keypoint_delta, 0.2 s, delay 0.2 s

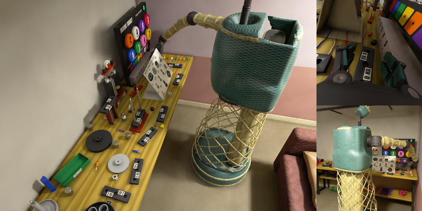R -103 1116 1894, -37 46 -81, -91 0 42, 76. Base. Camera 1194, -5 69 72, 100 7 0

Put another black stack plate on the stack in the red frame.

R500506498496499500497498502 B500500500
